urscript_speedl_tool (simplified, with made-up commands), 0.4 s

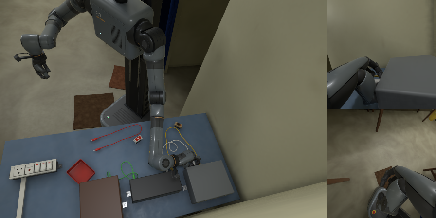R -518 880 704, 39 83 -41, -60 56 57, 6, tips 17 30 108, 25 62 109, 6 44 75, -13 40 67. L 326 1001 302, 63 76 -15, -64 40 -65, 0, tips 11 -38 106, 25 -56 111, 6 -45 63, -14 -43 56. Base. Camera 1049, 13 83 54, 99 -15 0

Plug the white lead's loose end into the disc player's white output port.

right: speedl(in_tool([0.000, 0.000, 0.000, 0.00, 0.00, 0.00]), a=5)
right: rq_move(239)
right: set_thumb([0.000, 0.000, 0.000])
right: set_index([0.000, 0.000, 0.000])
right: set_middle([0.000, 0.000, 0.000])
right: set_ring([0.000, 0.000, 0.000])
left: speedl(in_tool([0.000, 0.000, 0.000, 0.00, 0.00, 0.00]), a=5)
left: rq_move(255)
left: set_thumb([0.002, -0.004, 0.000])
left: set_index([0.000, 0.002, -0.001])
left: set_middle([0.000, 0.000, 0.000])
left: set_ring([0.000, 0.000, 0.000])
set_base([0.000, 0.000, 0.000])
